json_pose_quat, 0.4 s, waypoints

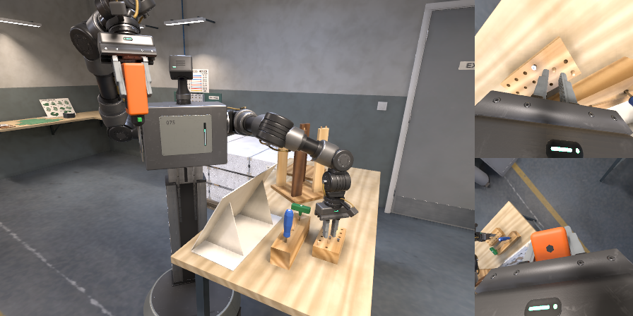R 614 -143 602, 42 12 -90, 27 -96 0, 42. L 527 465 86, 0 0 -100, -7 -100 0, 21. Base. Camera 1234 -88 636, -92 26 -30, 27 96 1
{"right": {"position": [0.614, -0.143, 0.602], "rotation": [0.030, -0.966, -0.133, -0.222], "gripper": 0.042}, "left": {"position": [0.527, 0.465, 0.086], "rotation": [0.002, -0.999, 0.033, 0.000], "gripper": 0.021}, "base": [0.000, 0.000, 0.000]}

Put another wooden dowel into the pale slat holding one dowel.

{"right": {"position": [0.613, -0.142, 0.603], "gripper": 0.032}, "left": {"position": [0.528, 0.465, 0.062], "rotation": [-0.001, -0.999, 0.033, -0.003]}}
